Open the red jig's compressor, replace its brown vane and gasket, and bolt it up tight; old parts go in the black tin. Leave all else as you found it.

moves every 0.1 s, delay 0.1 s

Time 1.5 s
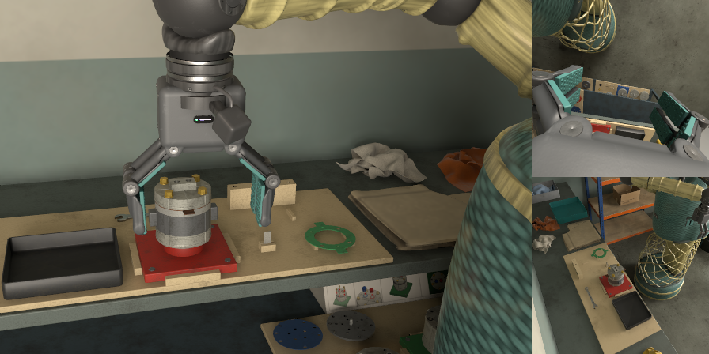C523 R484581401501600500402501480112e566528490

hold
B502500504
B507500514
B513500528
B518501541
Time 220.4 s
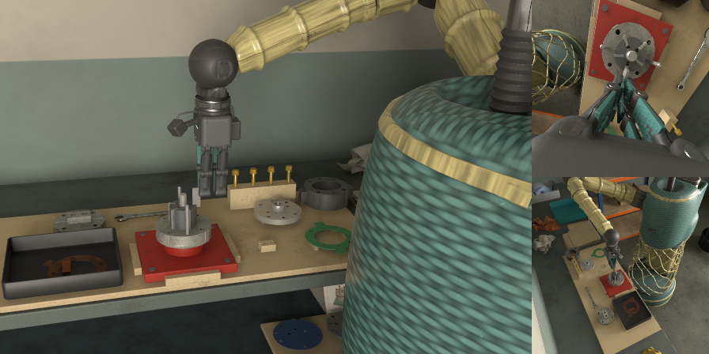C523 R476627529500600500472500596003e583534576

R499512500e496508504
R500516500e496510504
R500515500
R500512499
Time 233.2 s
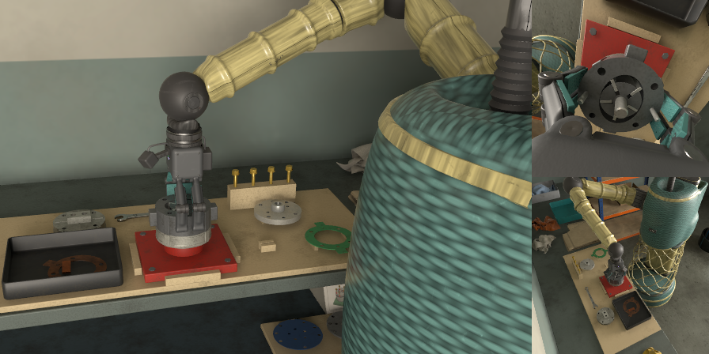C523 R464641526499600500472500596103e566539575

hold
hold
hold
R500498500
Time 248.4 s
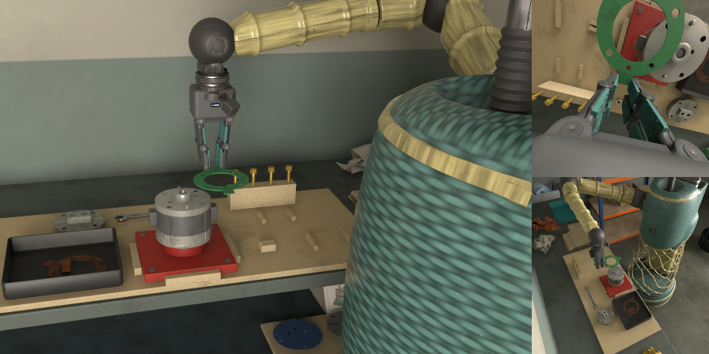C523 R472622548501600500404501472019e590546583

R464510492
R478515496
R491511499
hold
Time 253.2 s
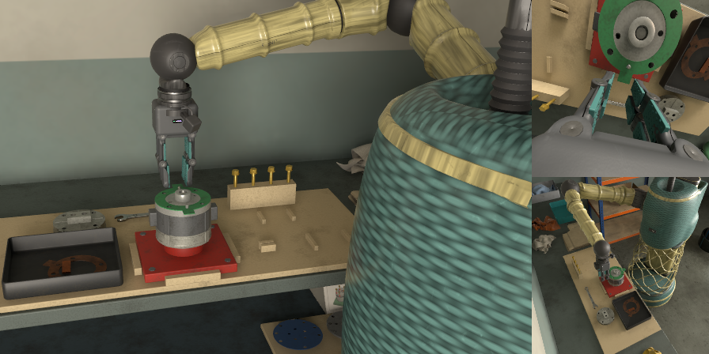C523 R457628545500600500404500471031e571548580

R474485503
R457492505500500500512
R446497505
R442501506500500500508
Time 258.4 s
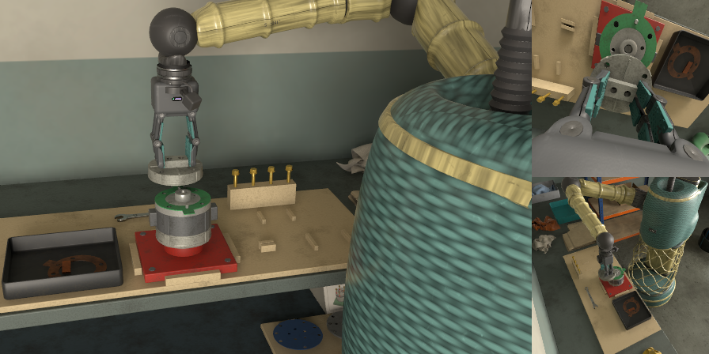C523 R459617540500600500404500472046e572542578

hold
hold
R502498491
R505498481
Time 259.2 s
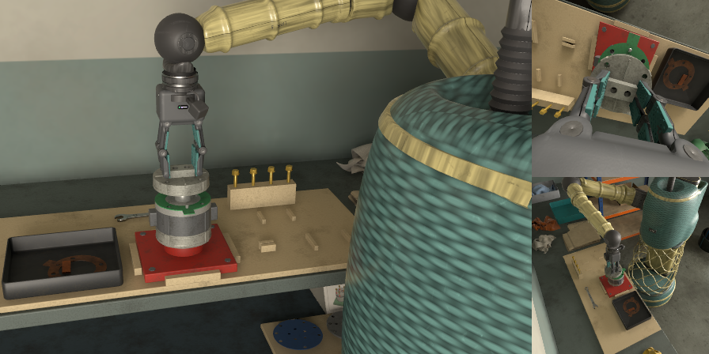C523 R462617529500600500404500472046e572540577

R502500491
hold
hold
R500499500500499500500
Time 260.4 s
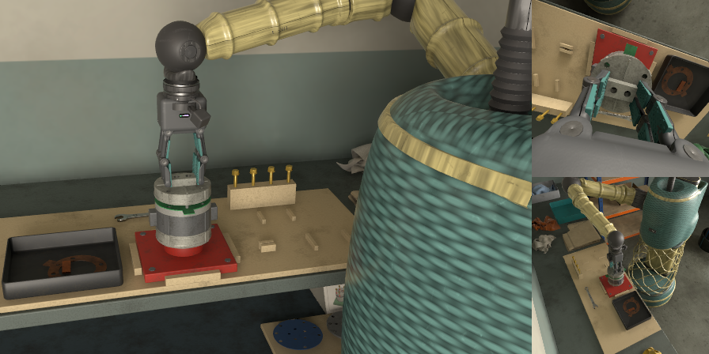C523 R463620526500600500404500471046e571541577

R500504499
R500504499
R500504500
R500501500
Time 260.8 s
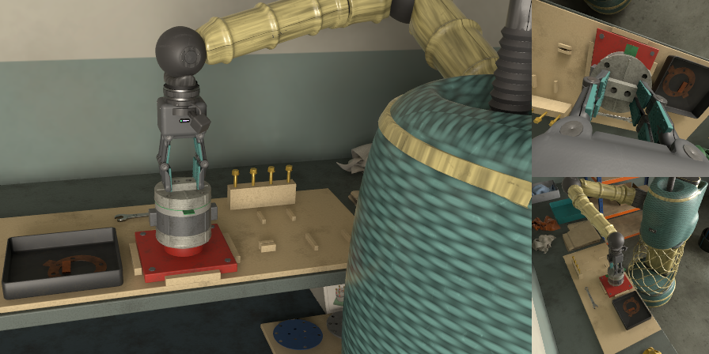C523 R463622525500600500404500471046e571541577

R500501500
hold
hold
R500500500
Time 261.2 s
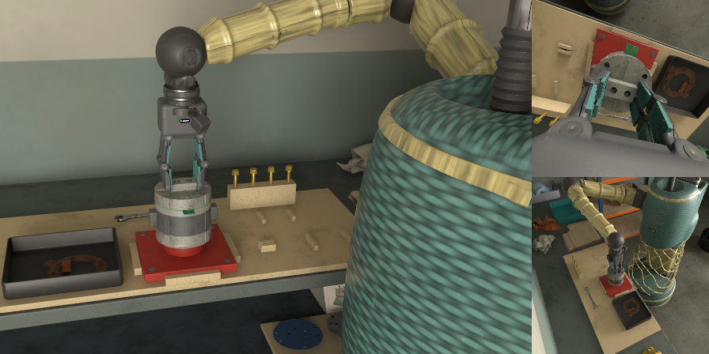C523 R463622525500600500404500471046e571542577

R500500500500500500512
hold
hold
hold
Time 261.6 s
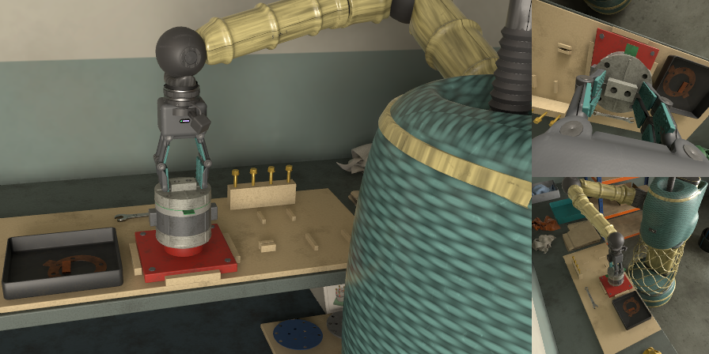C523 R463622526500600500404500471058e571542577

R500498499
R500489499
R501480502500500500495
R506480516500496500500
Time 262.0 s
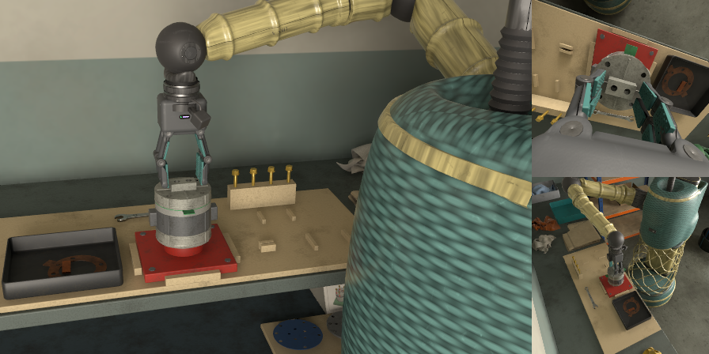C523 R463619526500600500404500471058e571541577

R511486532500492500488
R514492545500489500500
R516497551500487500492
R517500552500487500500
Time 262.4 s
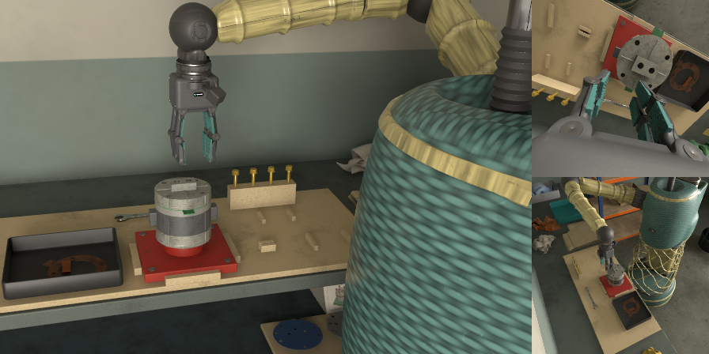C523 R468614541500600500409500459042e580541579

R518501554500487500491
R518503554501486499500
R518506553501485499491
R517513551501484500500e522520507
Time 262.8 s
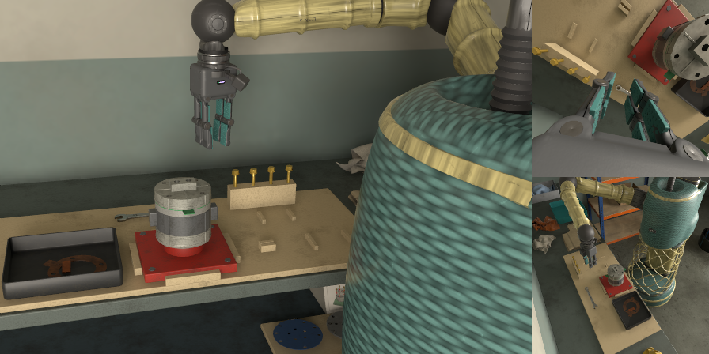C523 R475614565500600499420500440025e593548583

R515521547501486500500e518522507
R512530536501491500500
R507535524
R503531512
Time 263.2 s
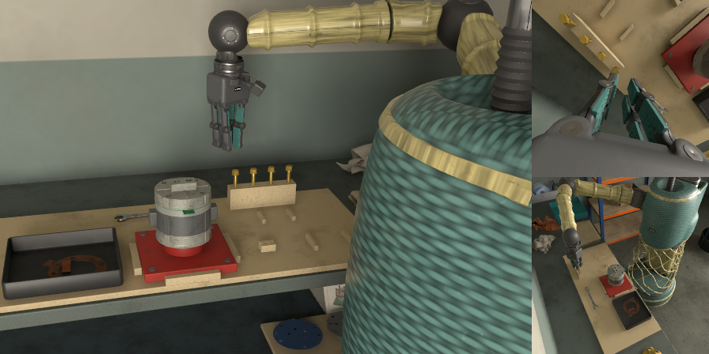C523 R481625584500600499431499427019e601557586

R501524504
R500513501
hold
hold
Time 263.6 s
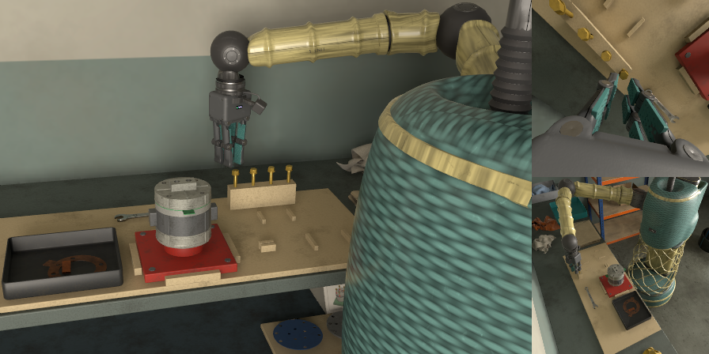C523 R481634586500600500431500427019e602561588

hold
hold
R500505500
R500510500
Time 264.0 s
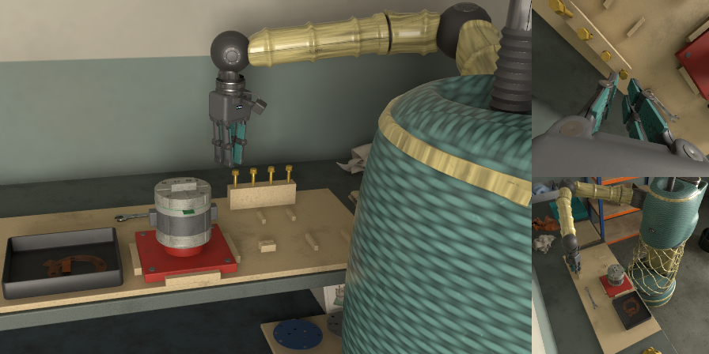C523 R481634586500600500431500427019e602561588

R500511500
R500508500
R500504500
hold
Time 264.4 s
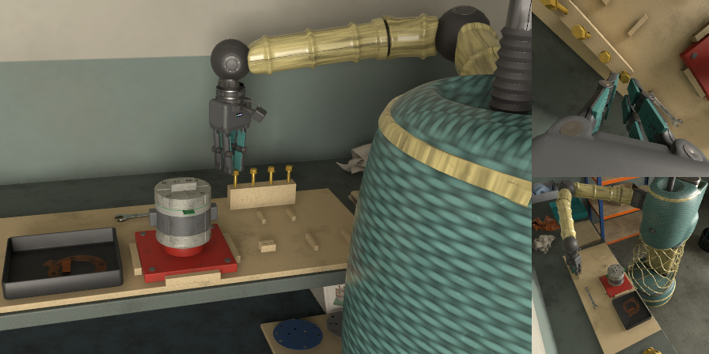C523 R481638586500600500431500427019e602563588

hold
R500499499500500500481
hold
hold
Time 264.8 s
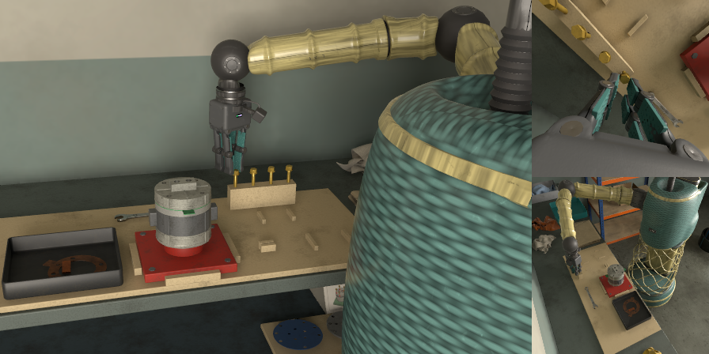C523 R482638586500600500431500427013e602563588

R499500500
hold
hold
hold
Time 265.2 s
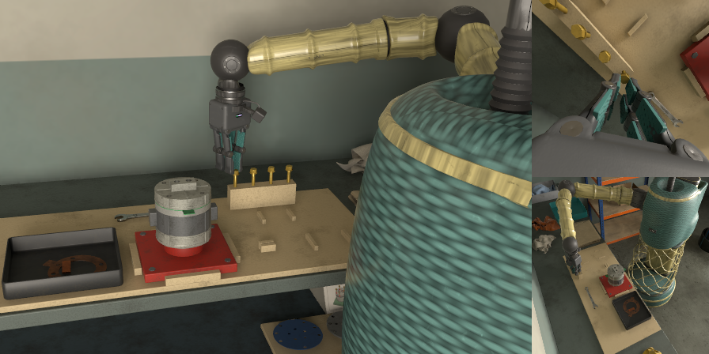C523 R481638587500600500431500427012e601563588

R500492499
R500482499
R500469499
R500459499
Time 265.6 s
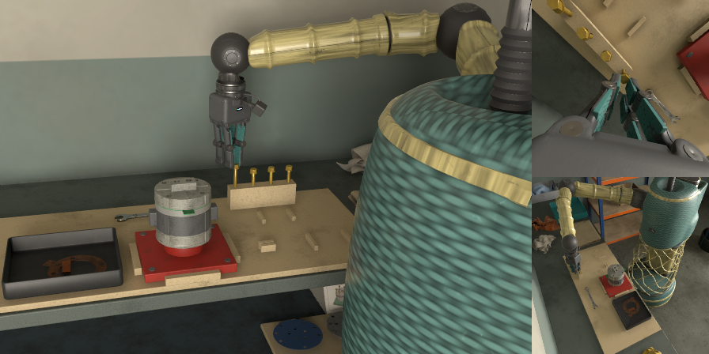C523 R481633586500600500431500427012e602561588

R499450497e500482495
R497445493e498482495
R493444484e493477493
R488448474
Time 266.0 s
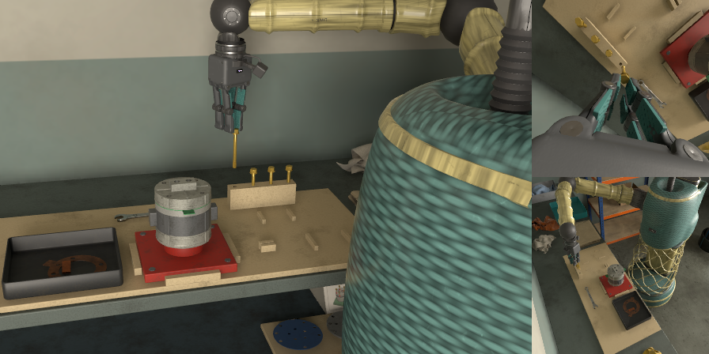C523 R481611584500600500431500428012e602554586

R483458463500498499500
R479469455500496499500
R476482450500495500500
R476492447500496500500
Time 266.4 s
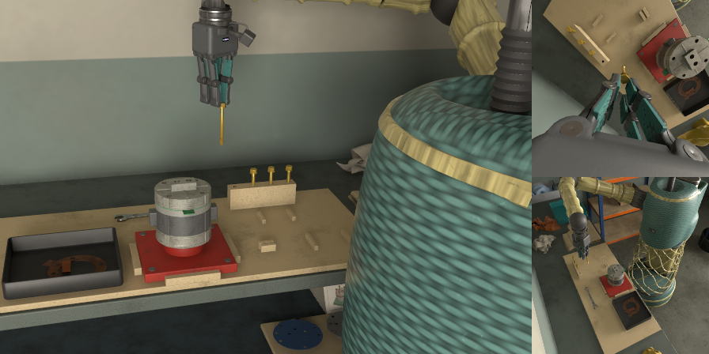C523 R473594567500600500434500425012e595543582

R476498447499496500500
R477502449499496500500
R482511460
R488518473500499501500
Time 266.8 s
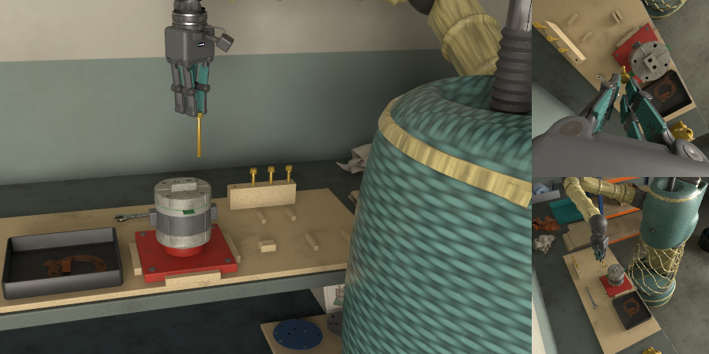C523 R464594544501600501438501421012e582537578

R494517487499499501500
R499511497
R500505500
hold
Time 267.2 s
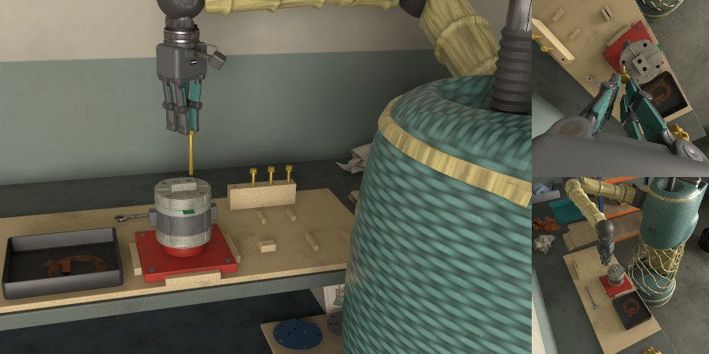C523 R462600539500600500439500421012e577538577

hold
R500500500
hold
R502501499
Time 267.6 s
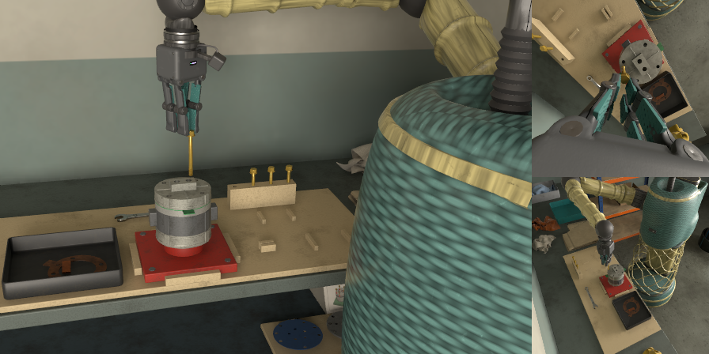C523 R462600539500600500439500421012e577539577

R504501497
R505501497
R505501498
R504502498
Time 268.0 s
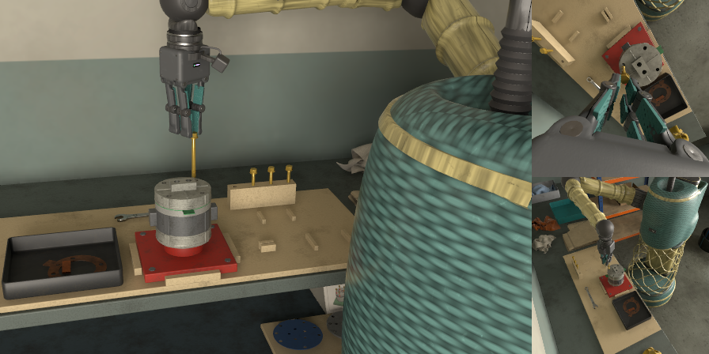C523 R463601539500600500439500421012e578539578

R502503499
R500504499
R500505499
R500504499
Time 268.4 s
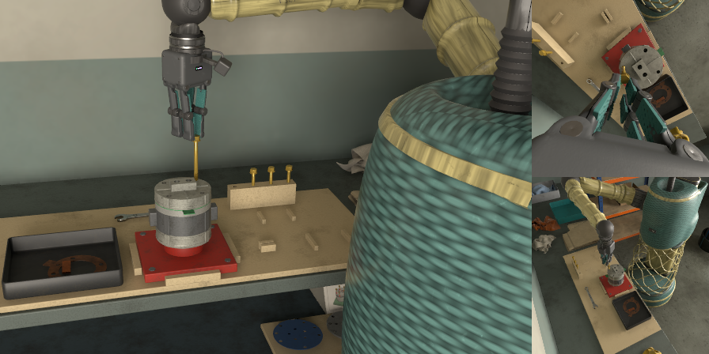C523 R464603538500600500439500421012e579539578

hold
hold
R499507500
R499515500
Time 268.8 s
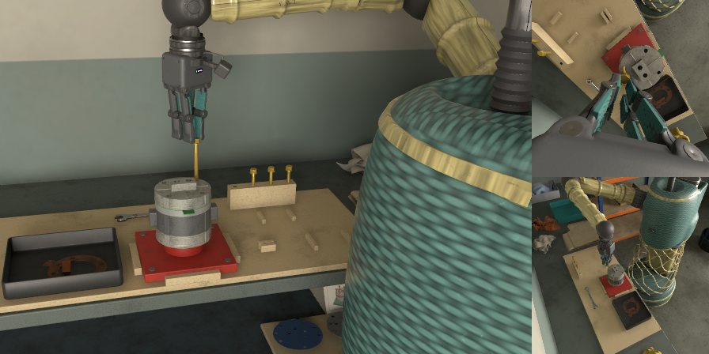C523 R464604538500600500439500421012e579540578

R500523500e497513505
R500527499
R500527499
R500524499
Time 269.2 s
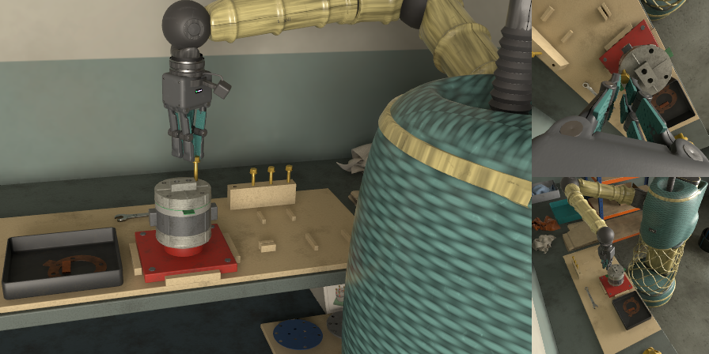C523 R464614538500600500439500421012e578544580

R500518499
R500510500500504500500
R502504502500522500500
R506501505500542500500
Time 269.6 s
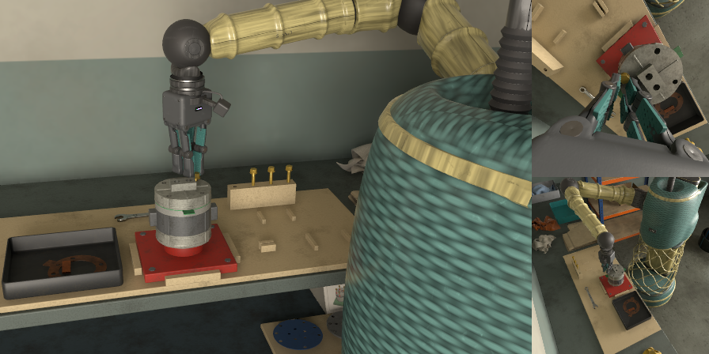C523 R464621538500600500434500425012e577548581

R508501505500551500500
R509501503500552500500
R509501501500551500500
R509501499499551500500
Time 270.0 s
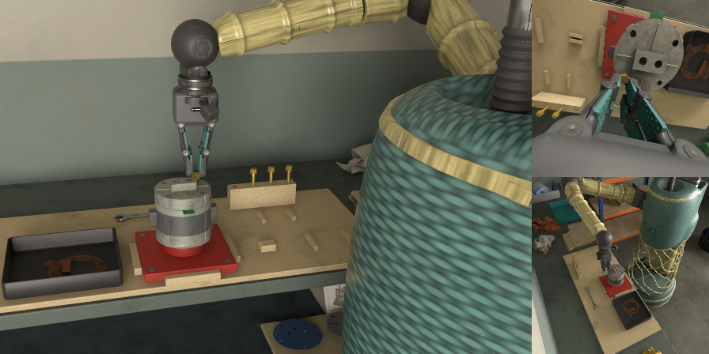C523 R468621540499600500400499491012e580542580

R509501498499551499500e508488496
R509501496499551499500
R508501494499551499500
R506501493499550499500
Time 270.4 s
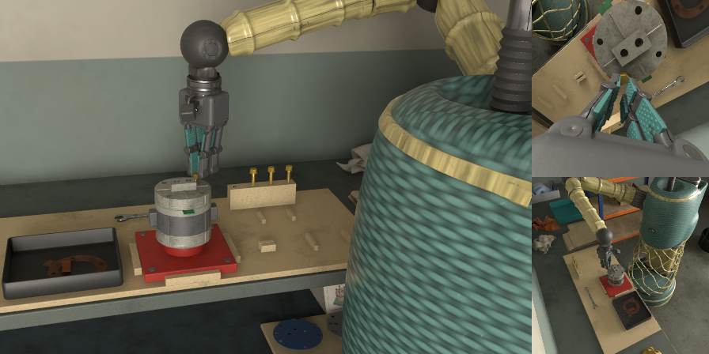C523 R472621539499600500423499564012e584536577

R505501491499550499510
R502501495500524499507
R499500502500483499500
R495499508500457499500
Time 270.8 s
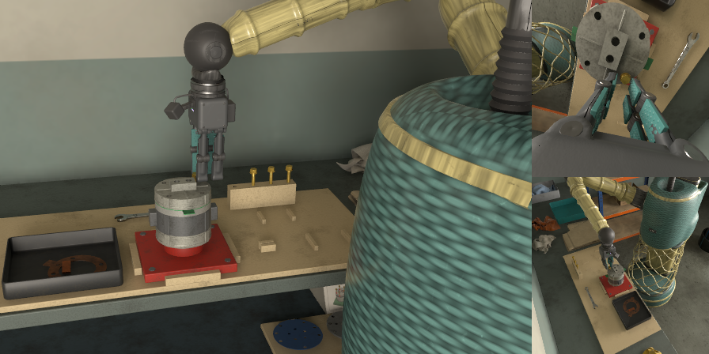C523 R473621537500600501460499592019e584529574

R494499509500450500500
R493500505500450500500
R492499503501450500500
R491500503501449500500
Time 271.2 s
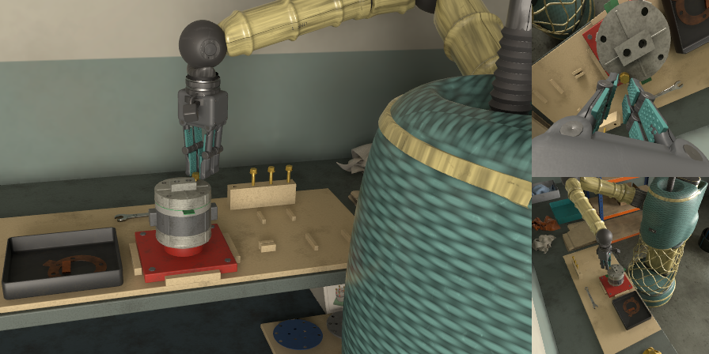C523 R471621540500600500408500540019e583536578

R490500501500450500500e492519507
R490500499500450500500
R491500497501449500500
R492500495501448500500
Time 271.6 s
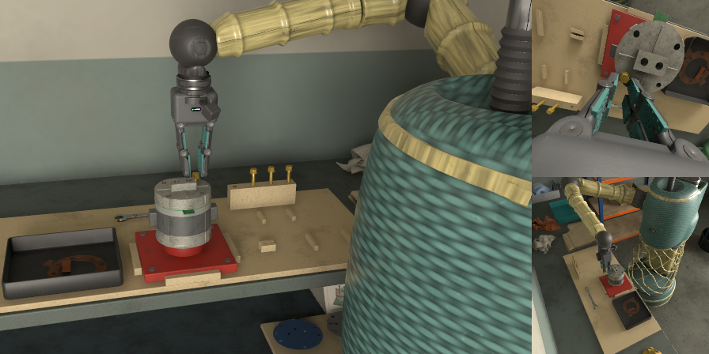C523 R466621540500600499406500465019e580544580

R494499495501461500488
R500500500500501500500
R505500504500536500500
R508500504500549500500
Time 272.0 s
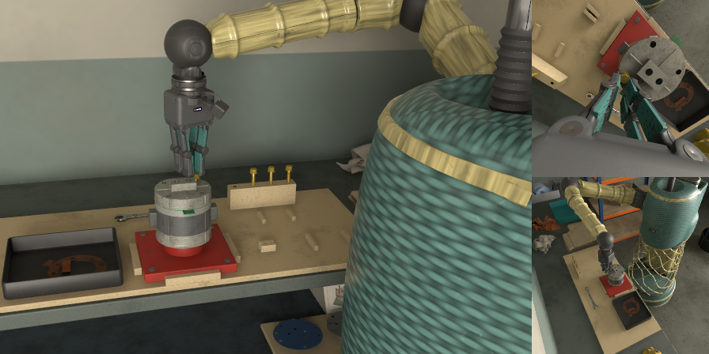C523 R465621539500600500419500442012e578546581

R509500502499552500500
R510500500499552500500
R510500498500552500500e508486495
R509500496500551499500e506487495
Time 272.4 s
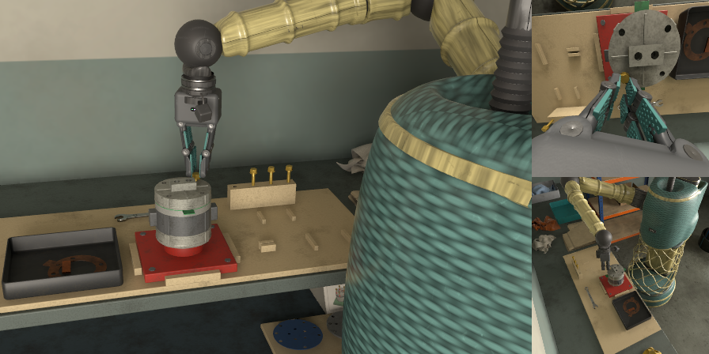C523 R469621540499600500401499517012e582540579

R508500495499550499500
R507500493499549499500
R506500492499549499500
R504500492499545500500
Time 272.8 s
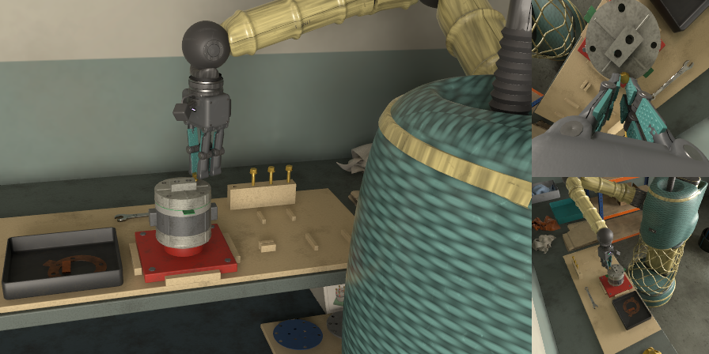C523 R473621538500600500441499581012e584534576

R502500494499528500500
hold
hold
hold
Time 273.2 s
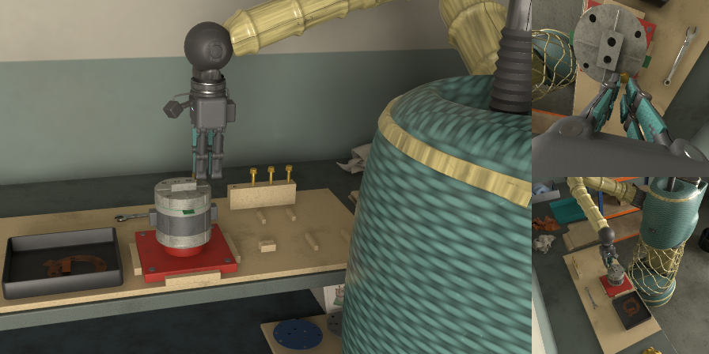C523 R474621536499600500472500596012e584528574

R499499503500479499510
R496499507500458499507
R495500507500450500500
R493501506500450500500
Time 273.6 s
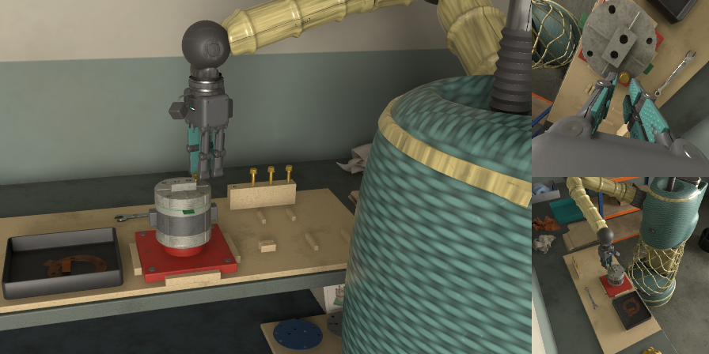C523 R473621538500600500436500577019e584532575

R492500505501450500500
R491499504501450500500
R491500502500449500500
R490500500500448500500
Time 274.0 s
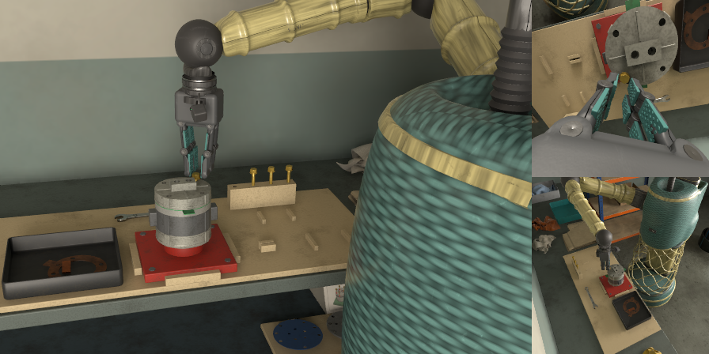C523 R469621540500600500401500511019e582539579

R490500498501448500500e491517506
R491500495501448500500
R493501495500452500488
R497500498500484500500
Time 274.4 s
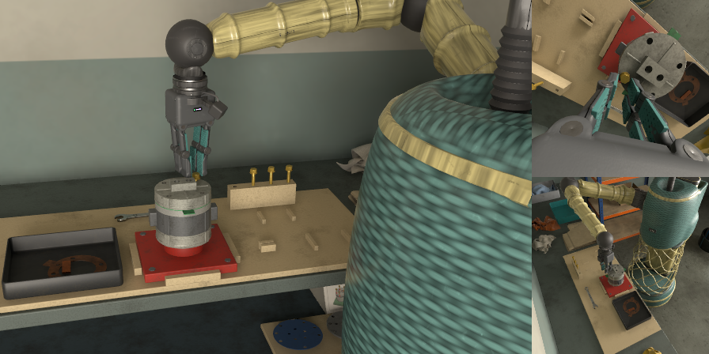C523 R465621539500600500422500437019e578546581

R503499502500525500500
R508499504500546500500
R509499503500551500500
R510499501500552500500
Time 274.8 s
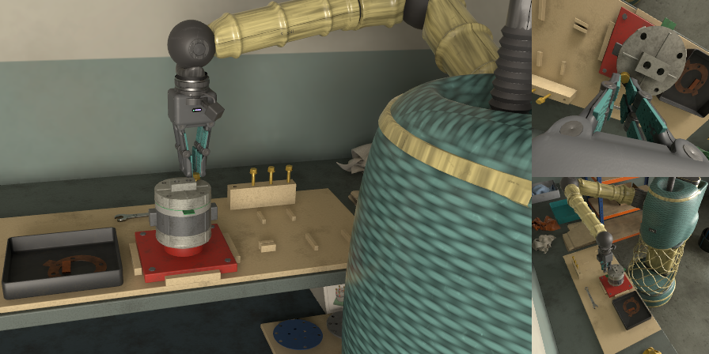C523 R467621540500600500405500469012e579545580

R510499499500551500500
R509500497499550500500
R509500495499551500500e506488495
R508499494499551499500
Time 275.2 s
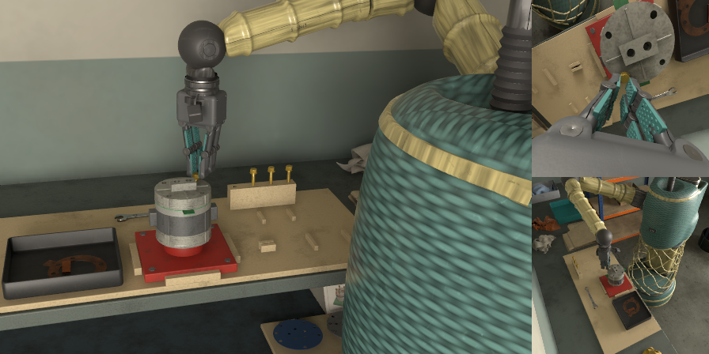C523 R471621540499600500411499545012e583538578

R506499492499551499500
R505499491499551500500
R502499494499534500510
R499499501499494499507
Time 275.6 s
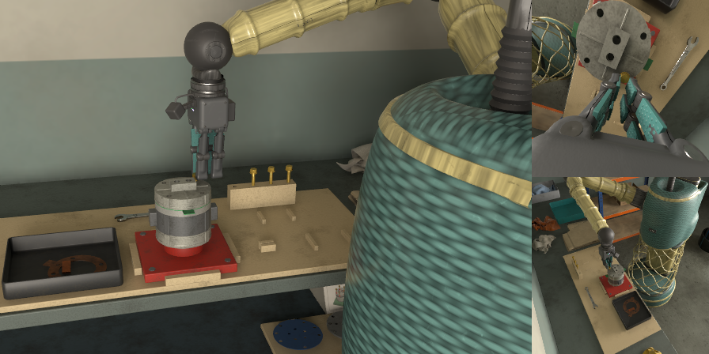C523 R474621537499600501466499594012e584530575

R496499506500462500500
R495501508500451500500
R494501506500449500500
R492500505501449500500
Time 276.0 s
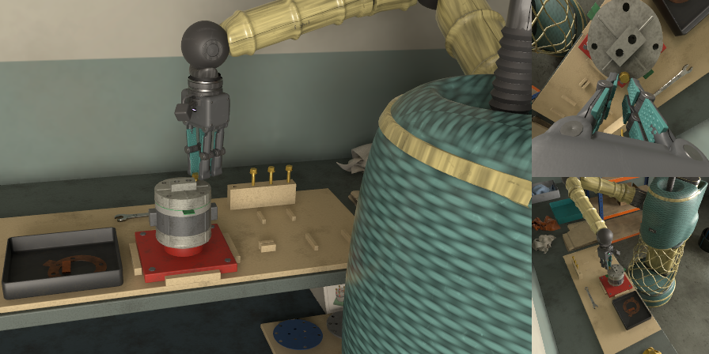C523 R472621539500600500422500563019e584534577

R491499504501449500500
R490500501500449500500
R490500499500449500500
R491500498501449500500e491516505
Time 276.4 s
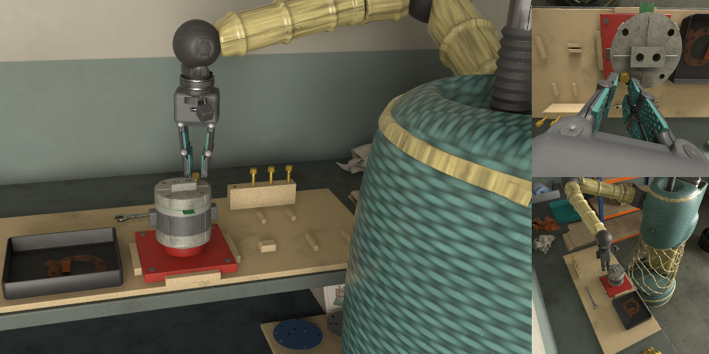C523 R468621540500600499400500490019e581541579

R491500496501449500500e491516505
R492500495501452500488
R498500498500485500500
R504500502500526500500
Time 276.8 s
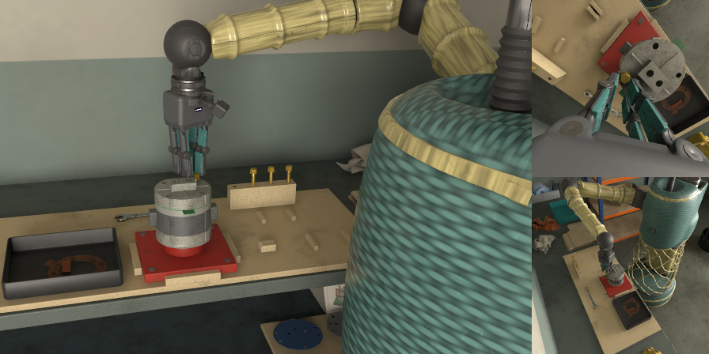C523 R464621539500600500430500429013e577548581

R508500504500547500500
R509500503499551500500
R510500501499552500500
R510500499500552500500
